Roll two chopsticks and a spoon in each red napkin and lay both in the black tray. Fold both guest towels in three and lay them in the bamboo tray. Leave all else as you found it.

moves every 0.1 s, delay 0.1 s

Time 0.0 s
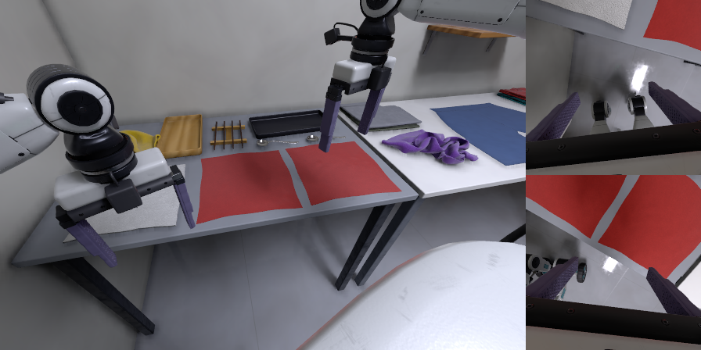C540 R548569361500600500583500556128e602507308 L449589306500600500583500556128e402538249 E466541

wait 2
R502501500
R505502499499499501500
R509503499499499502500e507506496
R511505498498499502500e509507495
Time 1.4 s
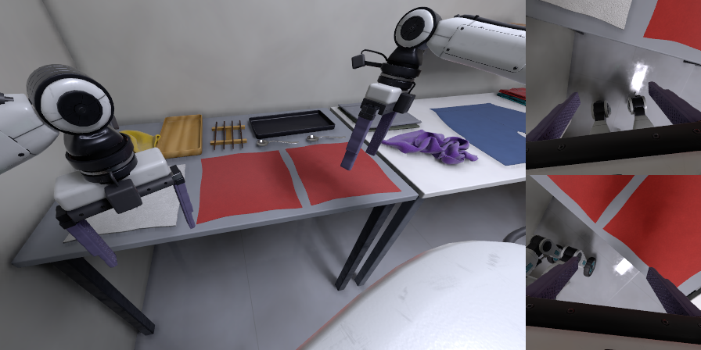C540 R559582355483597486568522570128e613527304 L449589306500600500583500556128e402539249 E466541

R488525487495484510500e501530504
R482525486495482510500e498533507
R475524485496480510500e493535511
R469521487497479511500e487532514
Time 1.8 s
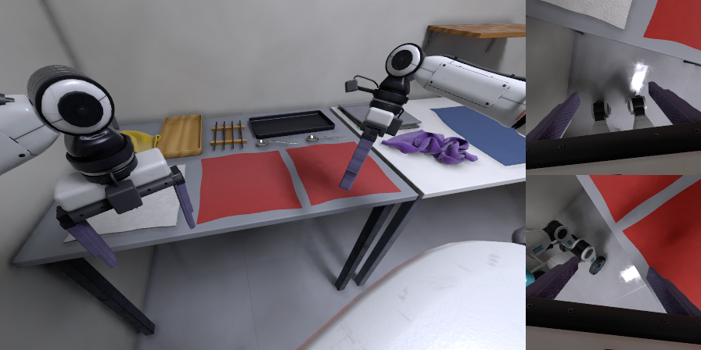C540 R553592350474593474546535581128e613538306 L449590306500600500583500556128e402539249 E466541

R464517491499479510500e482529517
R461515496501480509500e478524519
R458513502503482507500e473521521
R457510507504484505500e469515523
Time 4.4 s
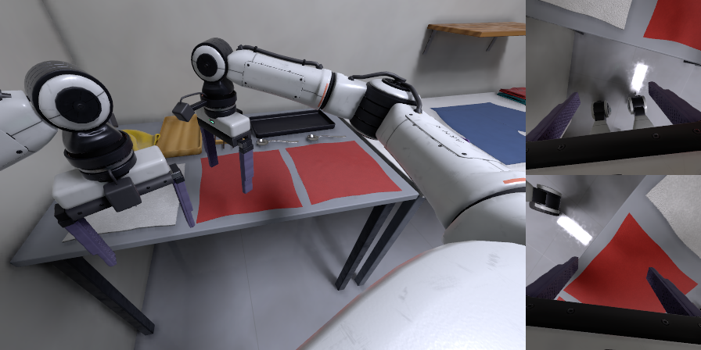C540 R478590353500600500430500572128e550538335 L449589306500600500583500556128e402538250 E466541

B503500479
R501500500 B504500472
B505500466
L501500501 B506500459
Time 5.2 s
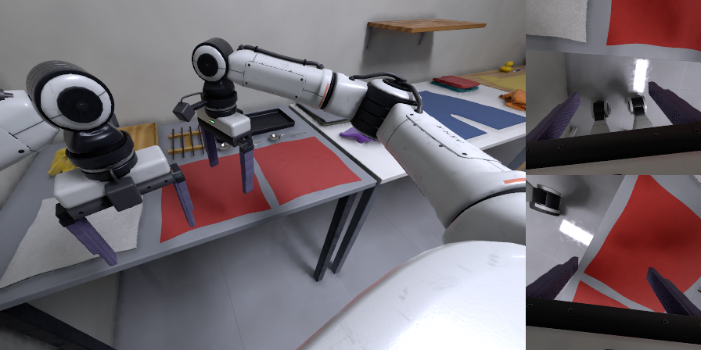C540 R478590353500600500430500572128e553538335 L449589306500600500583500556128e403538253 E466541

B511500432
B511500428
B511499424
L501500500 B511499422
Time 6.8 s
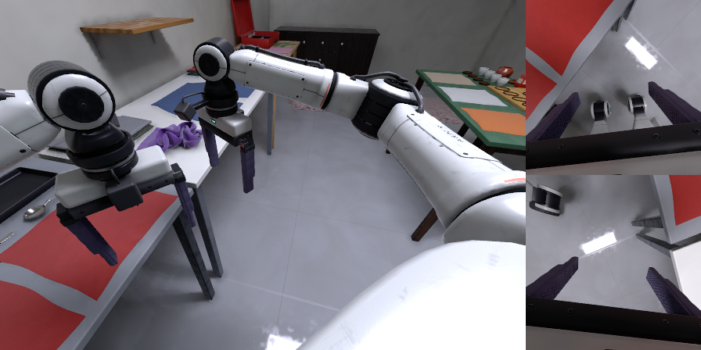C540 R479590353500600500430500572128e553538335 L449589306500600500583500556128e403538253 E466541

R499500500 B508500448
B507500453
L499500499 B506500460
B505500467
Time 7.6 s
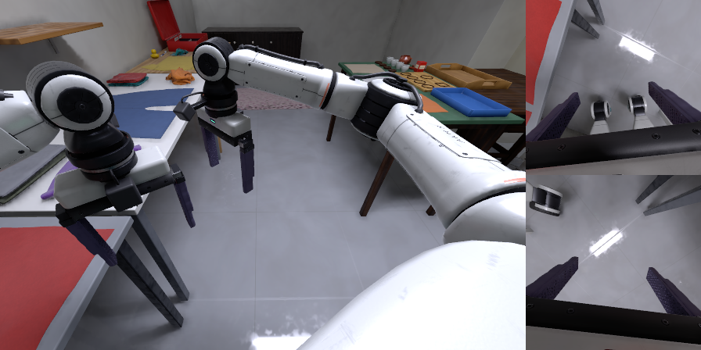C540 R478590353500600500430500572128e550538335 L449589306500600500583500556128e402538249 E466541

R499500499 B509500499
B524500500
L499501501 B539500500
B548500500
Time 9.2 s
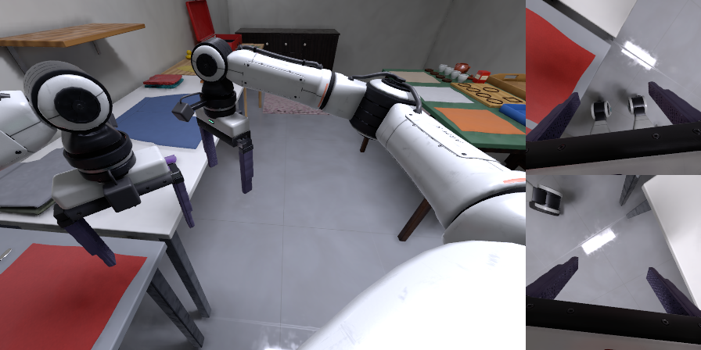C540 R478590353500600500430500571128e549538336 L448589306500600500583500556128e402538249 E466541

B520501572
R499500500 L499500500 B521502575
B521502577
B521501577
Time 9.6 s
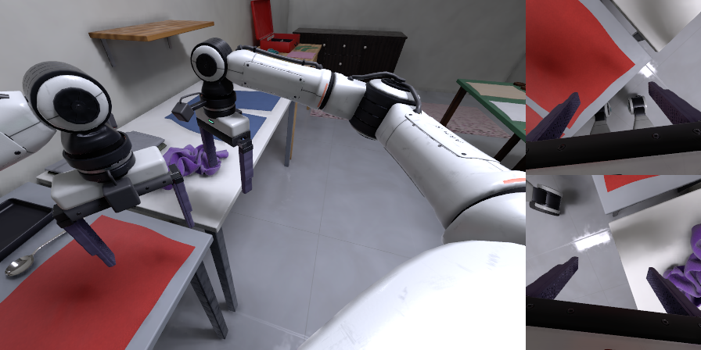C540 R478590353500600500430500571128e549538335 L448589305500600500583500556128e402538249 E466541

B521501575
B520501571
B518501566
B516501560
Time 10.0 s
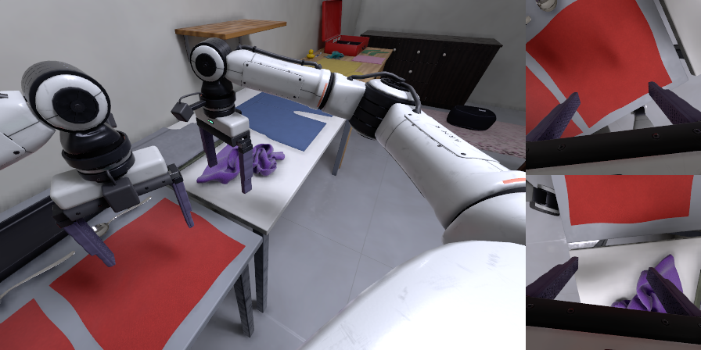C540 R478590352500600500430500571128e549538335 L448589305500600500583500556128e402538249 E466541

B514501553
L501500500 B512501544
R501500500 B510500534
B507500523
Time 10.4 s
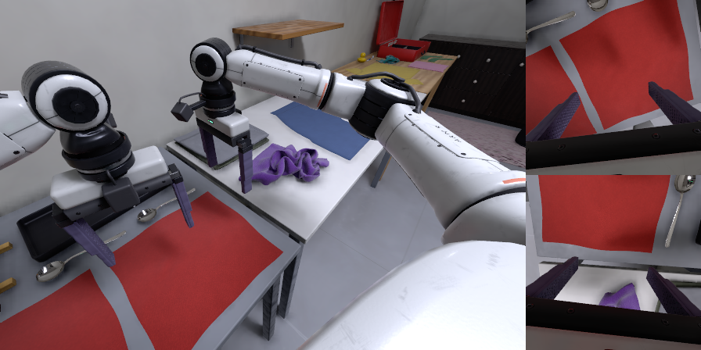C540 R478590353500600500430500571128e549538335 L448589305500600500583500556128e402538249 E466541

R502500501 B503500512
L501500500
hold
hold
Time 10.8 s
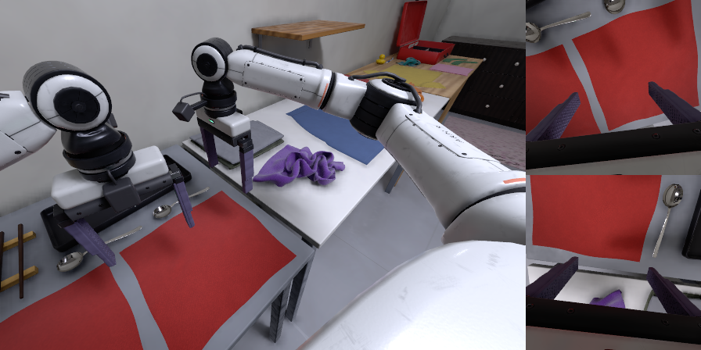C540 R478590353500600500430500571128e550538335 L449589306500600500583500556128e402538249 E466541

hold
hold
hold
E508502
E532507
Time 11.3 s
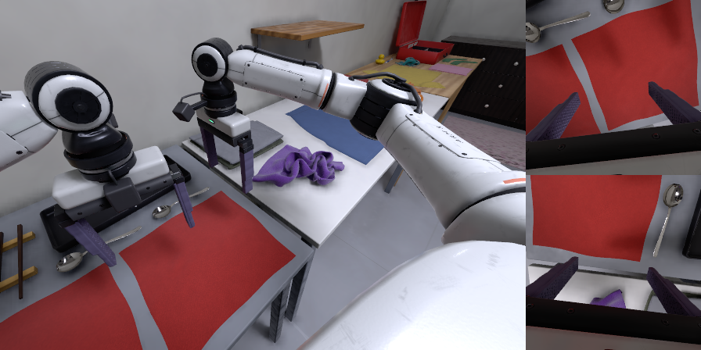C540 R478590353500600500430500571128e550538335 L449589306500600500583500556128e402538249 E466541

E565514
E593520
E606523
E599521
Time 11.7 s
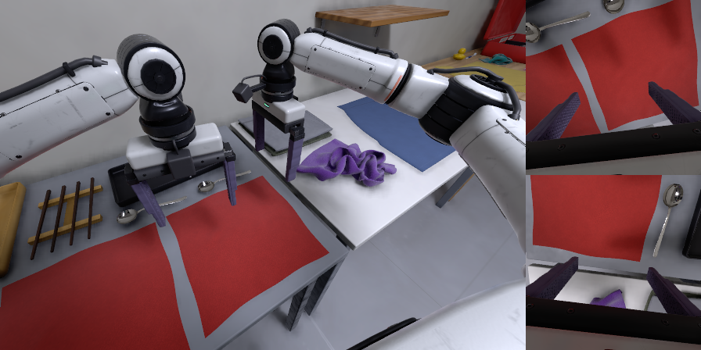C544 R514589354500600500453500588128e578537318 L472587317500600500595500531128e412537276 E482544

E572516
hold
hold
hold
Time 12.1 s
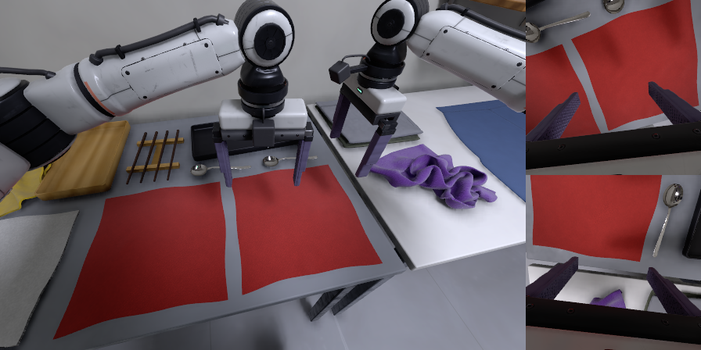C548 R551588345500600500481500598128e601535291 L500586322500600500600500501128e430535301 E499548

hold
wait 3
R499501501500500500460 L497501502500500500460
R497502503500500500460e499501501 L492502506500500500460e492494499
R493504505500500500460 L484504511501499500460e486489498
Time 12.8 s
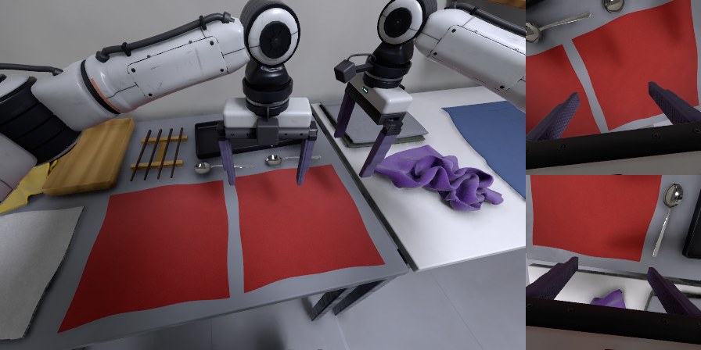C548 R551588345500600500482500598128e601535290 L500586323500600500600500500128e429535302 E500548

R490506507 L478506516501498500460
R488508509500500500460 L472508520501499500460
R487508511500500500460 L469508523501499500474
R486509511500500500460 L467508524501498500500
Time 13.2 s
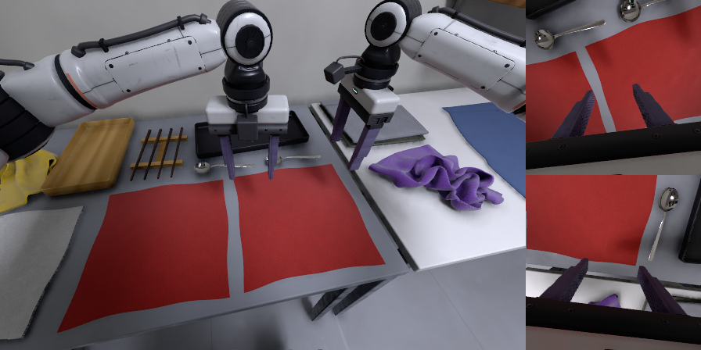C548 R547590348500600500482500598074e595536294 L489589330500600501600500502056e420534300 E500548

R486509511500500500471 L467509524501498500500
R486509511 L467509524501498500500
R486508511501500500500 L467508524502498501500
R486508510 L467508524
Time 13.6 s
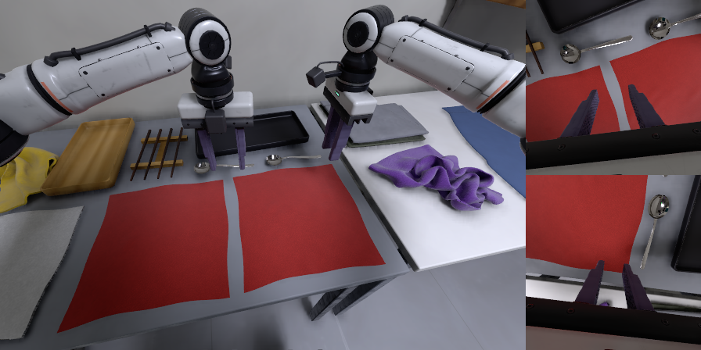C548 R542594352500600499482501598034e589537296 L477592340500600502600500505056e414536298 E500548

R486508510 L468509523501499500500e487500495
R486509511 L467509524501498500500
R486509511 L467508524502498501500
R486509511 L468509524
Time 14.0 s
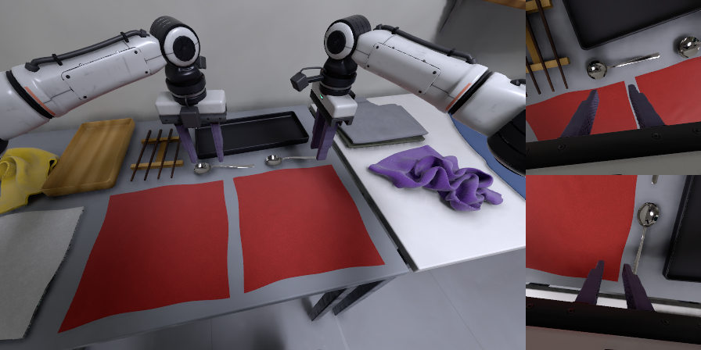C548 R535598358500600500482500598034e580539300 L460597352500600504600500507056e408538296 E500548

R486508511 L468508524502498500500
R486509511 L467508524502498500500
R486509511 L467508524502498500500
R486508511 L467509524
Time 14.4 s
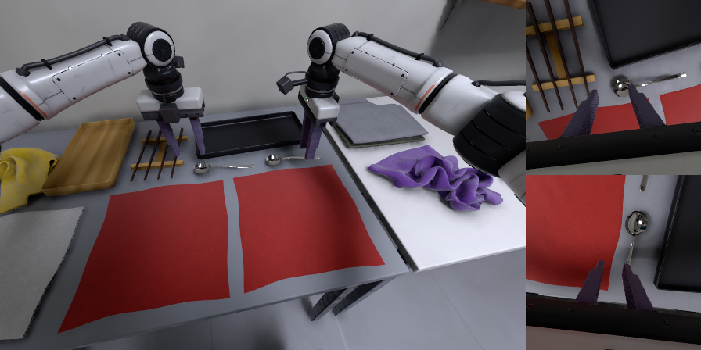C548 R528602363500600500482500598034e570540301 L446601362499600506600500510056e406539295 E500548

R486508510 L468509523502499501500
R487508510 L471507521502498501500
R489506509 L475506519
R493504506 L482504514
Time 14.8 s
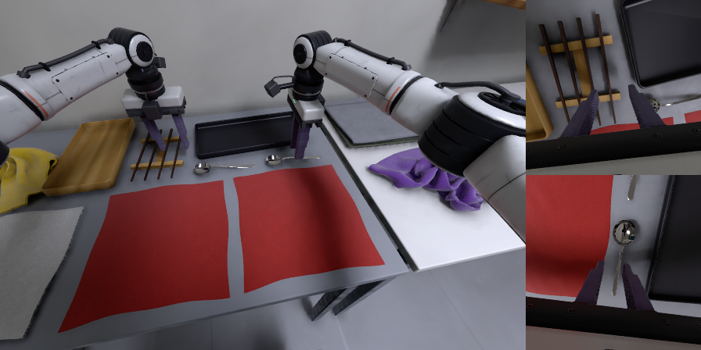C548 R523606367500600499482501598034e559541302 L432604372499600508599500512056e409540296 E500548

R496502504 L489503508501499501500
R498501502 L495501504
hold
hold
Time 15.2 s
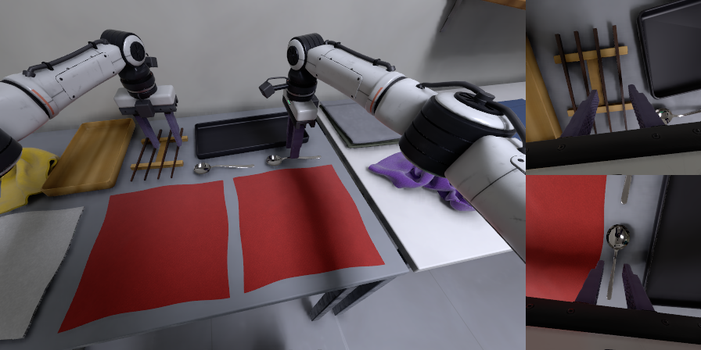C548 R521607368500600500482500598034e556541302 L428605375498600508599500513056e410540297 E500548

hold
R501502500 L500501500
R500503500 L500503500
R500506501 L500507501
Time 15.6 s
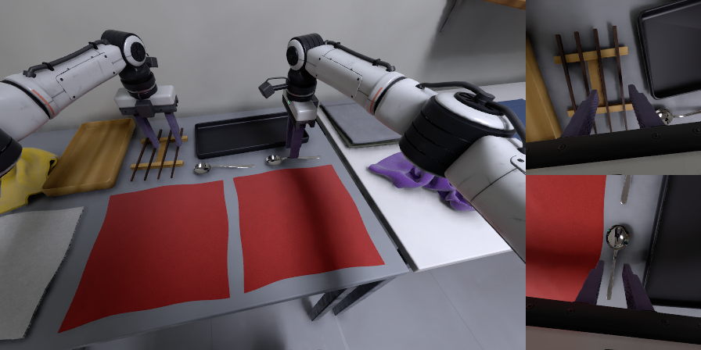C548 R521607368500600500482500598034e556541302 L428606375498600509599501513056e410540297 E500548

R500509500 L500510501
R500512500 L500512501
R500513500 L500513501
R500512500 L500513501
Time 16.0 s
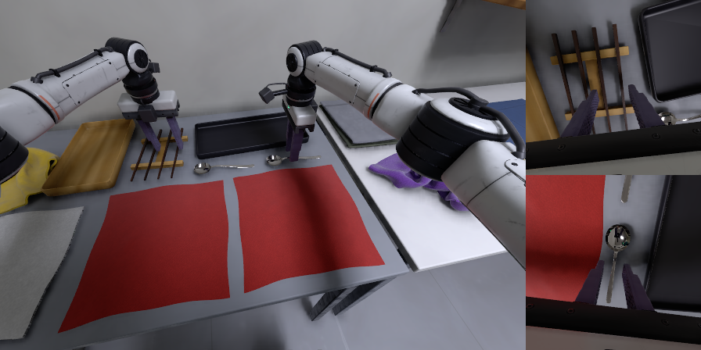C548 R521612368500600500482500598034e555543302 L428610375498600509599501513056e411543297 E500548

R501510501 L500511501
R500507501 L500508501
R500504500 L500504500
L500502500
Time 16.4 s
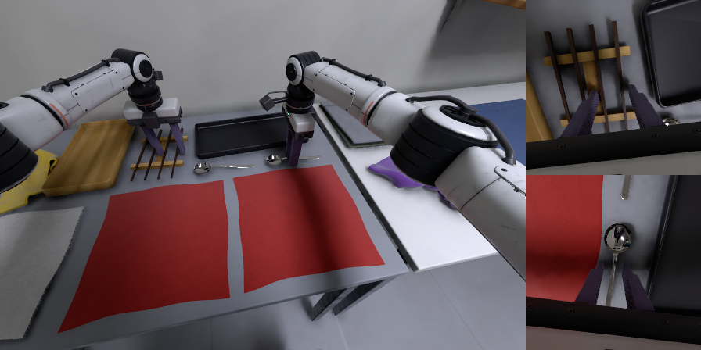C548 R521615369500600500482500598034e555545301 L428615376498600508599501513056e412545297 E500548

hold
hold
hold
R500500500 L500499500500500500495
hold
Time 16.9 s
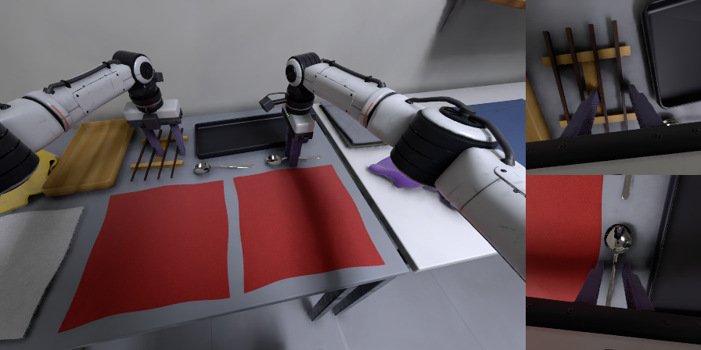C548 R521616369500600500482500598034e555545302 L428615376498600509599501513056e412545297 E500548

L500500500500500500495
L500500500500500500495
hold
hold
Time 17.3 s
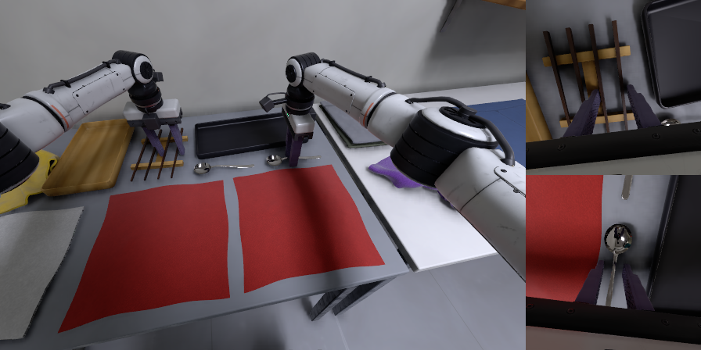C548 R521616369500600500482500598034e555545302 L428615376498600509599501513051e412545297 E500548

hold
hold
R500500500500500500495 L500500500500500500495
hold
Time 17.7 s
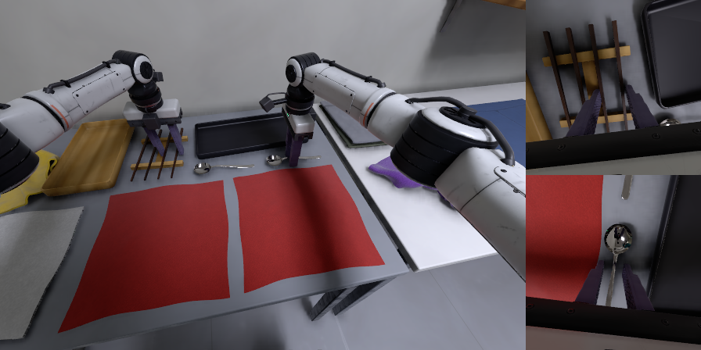C548 R521616369500600500482500598034e555545302 L428615376498600509599501513041e412545297 E500548

L500500500500500500497
hold
hold
hold
R500500500500500500495 L500500500500500500495
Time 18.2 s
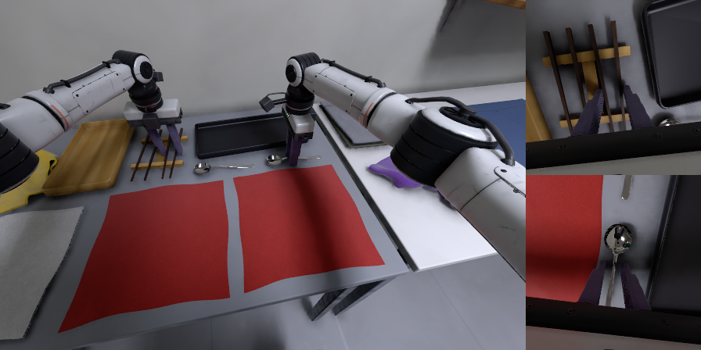C548 R521616369500600500482500598029e555545302 L428615376498600509599501513038e412545297 E500548

hold
L500500500500500500497
hold
R500500500500500500496 L500500500500500500495
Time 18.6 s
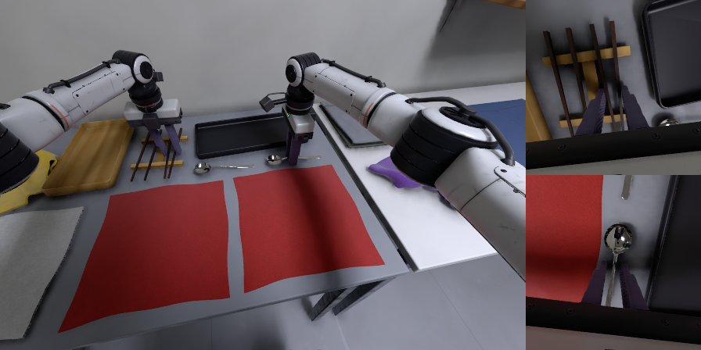C548 R521616369500600500482500598024e555545302 L428615376498600509599501513030e412545297 E500548

hold
L500500500500500500497
hold
R500500500500500500495 L500500500500500500495
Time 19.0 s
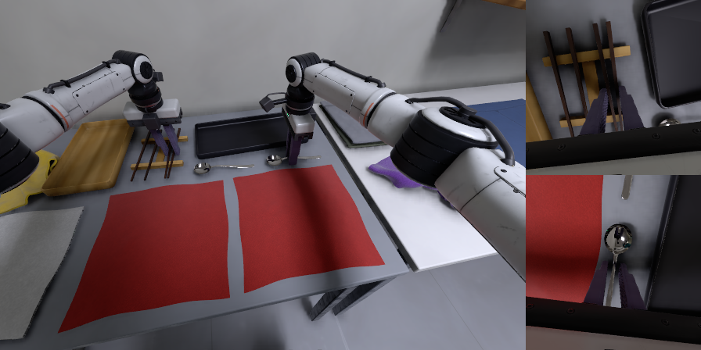C548 R521616369500600500482500598020e555545302 L428615376498600509599501513022e412545297 E500548

hold
hold
hold
R500500500500500500495 L500500500500500500495
hold
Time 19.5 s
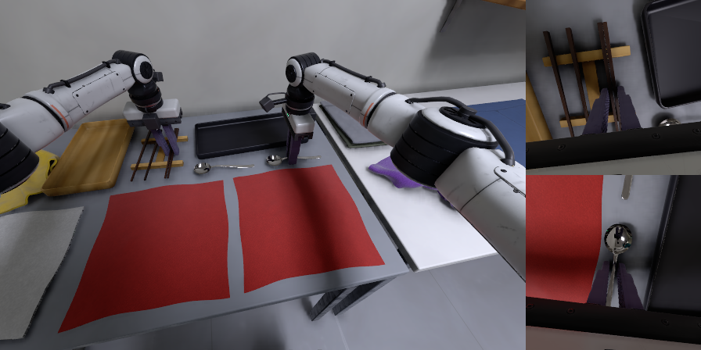C548 R521616369500600500482500598010e555545302 L428615376498600509599501513012e412545297 E500548

R500500500500500500497 L500500500500500500497
hold
R500500500500500500497 L500500500500500500497
L500500500500500500497
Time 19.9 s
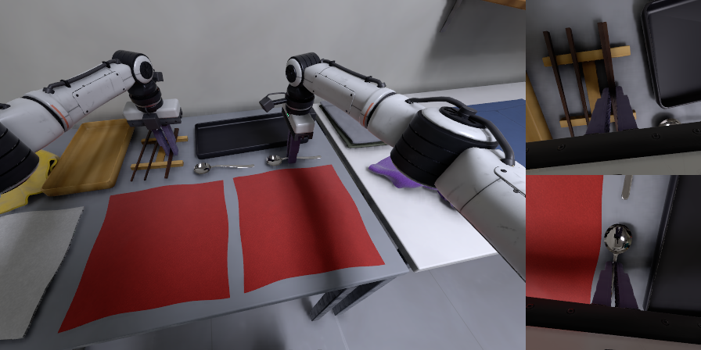C548 R521616369500600500482500598006e555545302 L428615376498600509599501513011e412545297 E500548

L500500500500500500497
R500500500500500500504
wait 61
R500498500 L500498500
R500495500 L500495500
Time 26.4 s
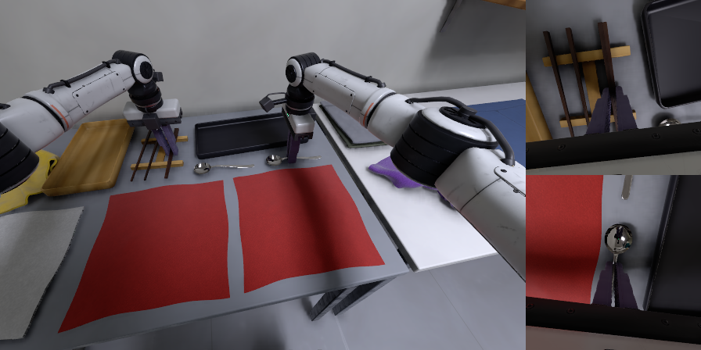C548 R521616369500600500482500598005e555545302 L428615376498600509599501513011e412545297 E500548

R500490500 L500490499
R500485500 L500485499
R501482500 L500482499
R502480500 L501481498500501500500
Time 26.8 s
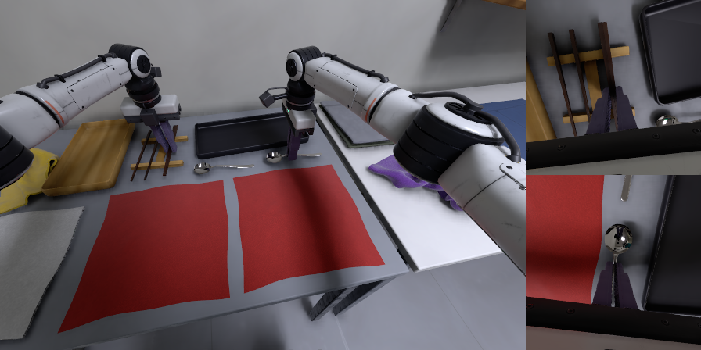C548 R521611369500600500482500598005e556542302 L428609376498600509599501513011e411542297 E500548

R505482499 L505482495500503500500
R509486497e514491501 L509486492500506500500
R515490495 L514491489500509500500
R521494494 L518495486499511500500e491498495
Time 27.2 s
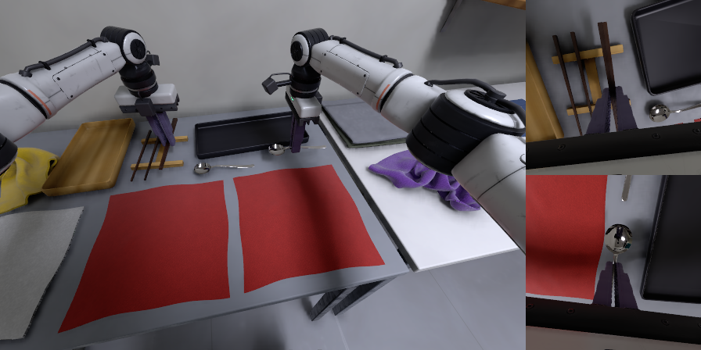C548 R524603368500600501482500598005e563539302 L431602373499600509600501506011e407540295 E500548

R524496494 L521497485499513500500e493496497
R525497494 L522498485500514500500e494499498
R525497494 L522498484500514499500
R525497493 L522498483499514499500
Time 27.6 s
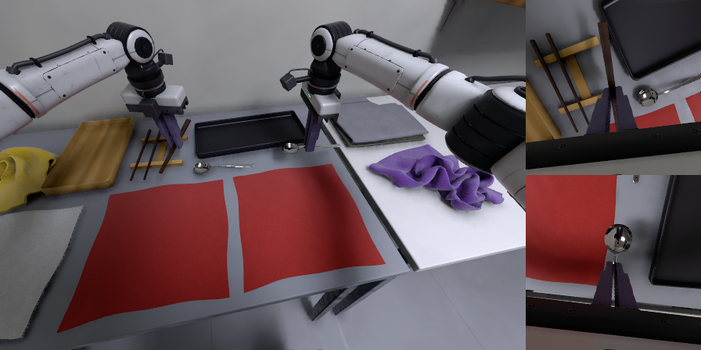C548 R533601366500600500482500598005e572539301 L439601367500600509599501489011e405539294 E500548

R525498493 L522499483499514500500
R525497494 L523499484500514500500
R525497494 L524499484500513500500
R524497493 L527500484499513500500
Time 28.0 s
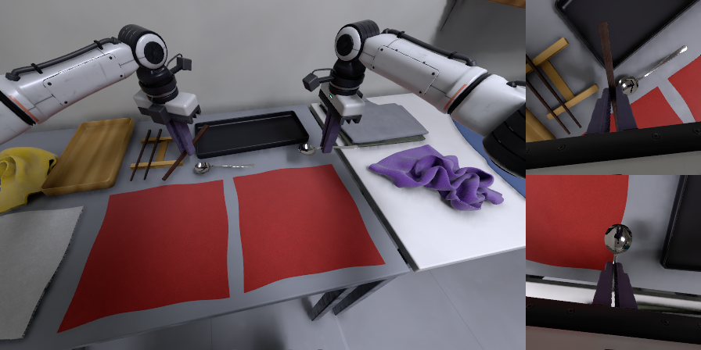C548 R546600362500600500482500598005e586539298 L450600359502600509594501466011e403540293 E500548

R524498494e520497492 L531501485499514500500
R523498494 L532501486500514499500
R519497495 L533502485500513499500
R514498497 L534502485499513500500
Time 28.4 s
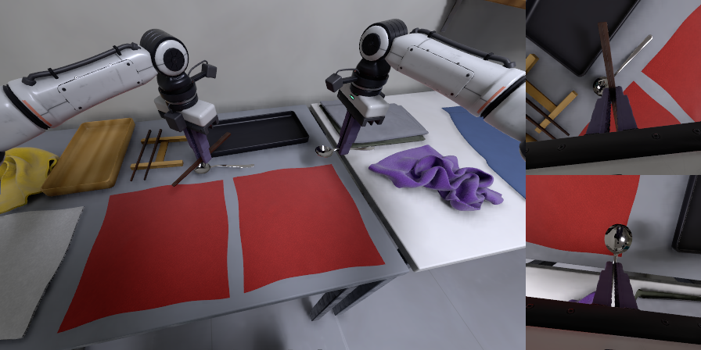C548 R555599360500600500482500598005e592539295 L462600353504600508586501449011e406541295 E500548

R508499498 L533502486499513500500e515499506
R504500499 L533502485500514500500e515497506
L533502485500514500500
L534502485500513500500
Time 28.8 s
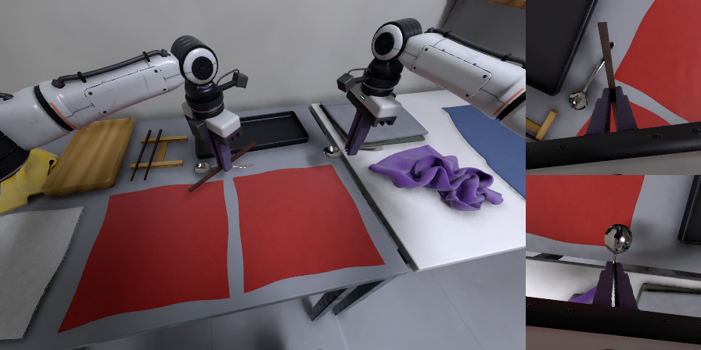C548 R559599359500600500482500598005e595539293 L476601347505600507574501432011e413541297 E500548

L534502485500513499500
L533502485500514499500
L533502486500513500500
L534502486500513500500
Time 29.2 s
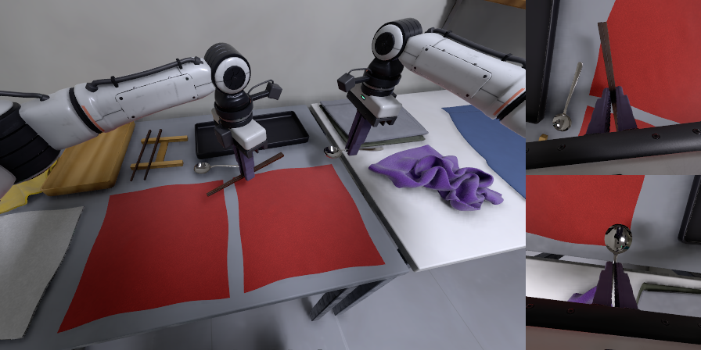C548 R559599359500600500482500598005e595539293 L493602339507600505556501417011e424542300 E500548

L534502485500514500500
L533502485500514500500
L533502485500513500500
L532503485500513499500e523499501
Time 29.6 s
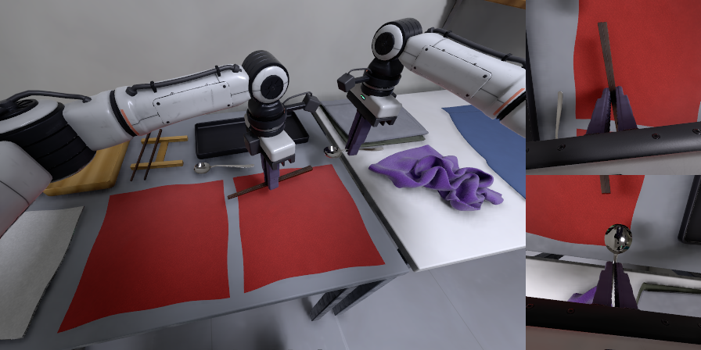C548 R559599359500600500482500598005e595539293 L508603333507600504537501407011e436543302 E500548

L530503487500512499500e521498500
L526504489500510500500
L519507492500507500500
L511509495500504499500
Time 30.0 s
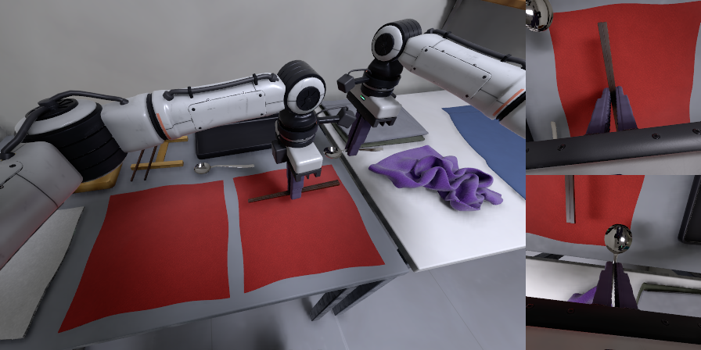C548 R559599359500600500482500598005e595539293 L521605327508600502521500402011e445543302 E500548

L505511498500502499500
L501512500
L500512500
L500512500
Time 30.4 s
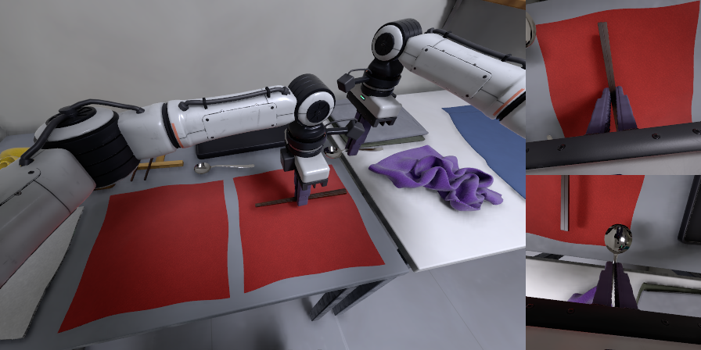C548 R559599359500600500482500598005e595539293 L522610326509600502518500402011e445546301 E500548

L500511500
L500510500
L500507500
L500504500
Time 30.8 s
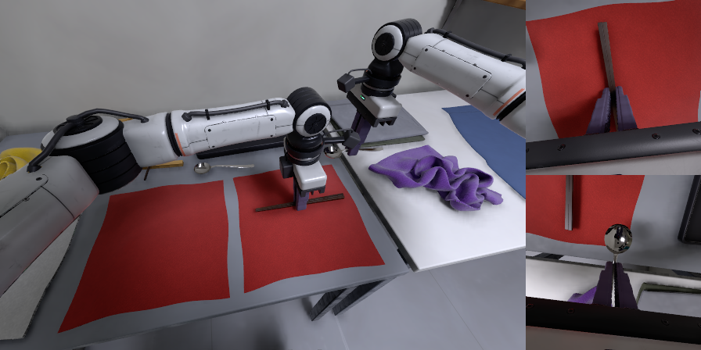C548 R559599359500600500482500598005e595539293 L523615326509600502518500402011e445548301 E500548

L500502500
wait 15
L500500500500500500511
hold
hold
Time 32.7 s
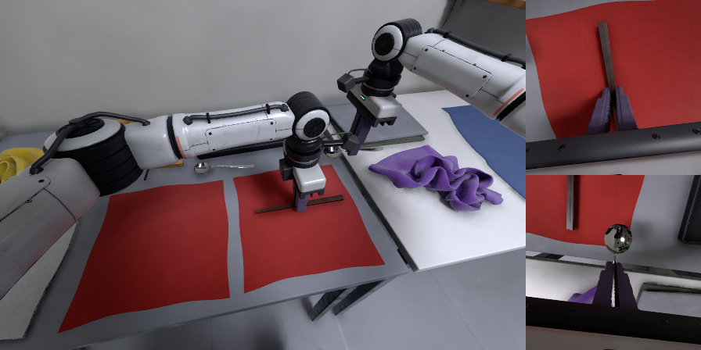C548 R559599359500600500482500598006e595539293 L523616326509600502519500402011e445548301 E500548

hold
hold
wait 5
L500497500
L500494500
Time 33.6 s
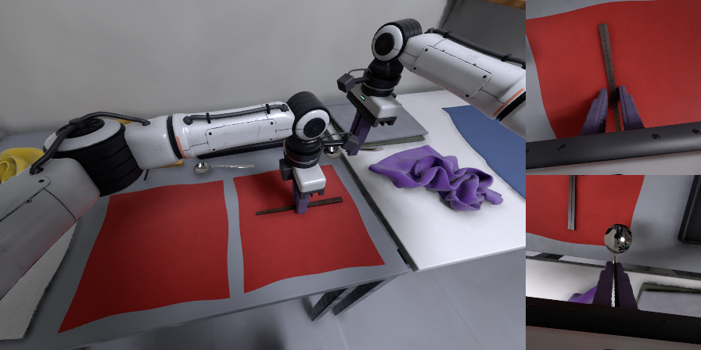C548 R559599359500600500482500598006e595539293 L523616326509600502519500402022e446548301 E500548

L500489500
L499485500
L495483502
L489483504500500501514
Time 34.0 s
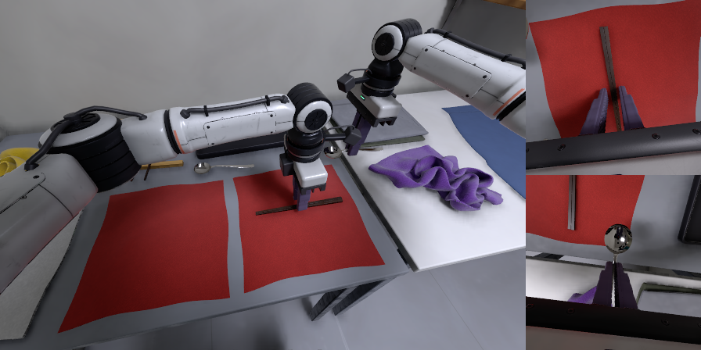C548 R559599359500600500482500598006e595539293 L522611326509600502518500402022e445546301 E500548

L481487507
L474492509499500502500e481492501
L467496512499500502500
L463498513499500502500
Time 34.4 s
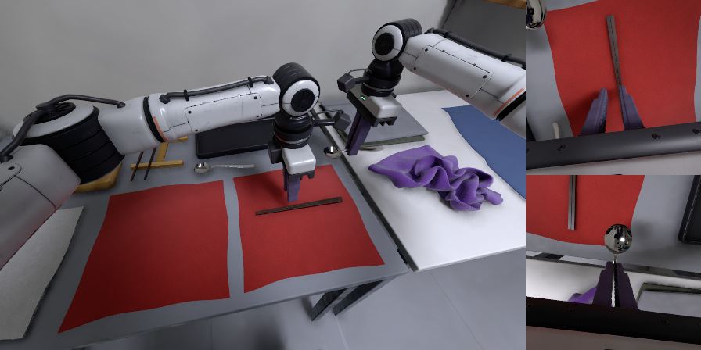C548 R559599359500600500482500598006e595539293 L513605330507600502519500402027e437542302 E500548

L462499514499500503500
L462498514
L462498514500500502500
L463499513500500503500
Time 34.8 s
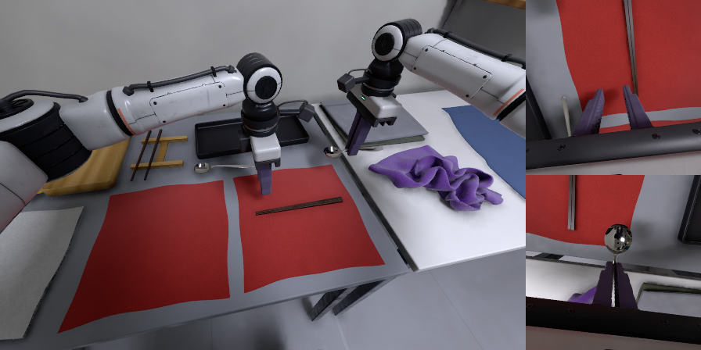C548 R559599359500600500482500598006e595539293 L496604336504600501519500402036e425542301 E500548

L467499512
L471498511499500502500e485493497
L479499507e490495498
L487499504500500501500
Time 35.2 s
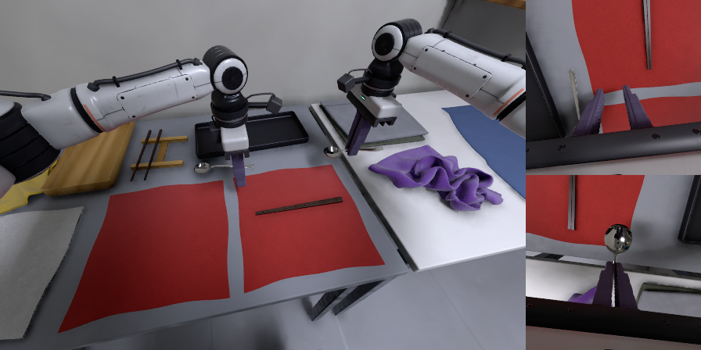C548 R559599359500600500482500598006e595539293 L483604341501600500518500402036e420541299 E500548

L494500502
hold
hold
hold
R496500497
